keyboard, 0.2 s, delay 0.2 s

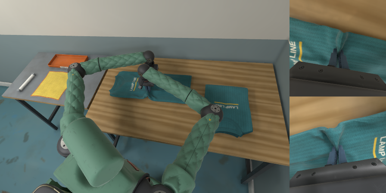R -140 1040 830, 0 100 0, -97 0 23, 7. L -110 1041 961, 0 100 0, 97 0 -23, 8. Base. Camera 1078, -13 80 59, 99 16 0

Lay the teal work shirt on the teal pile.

R> r22 x2 L> r22 x2
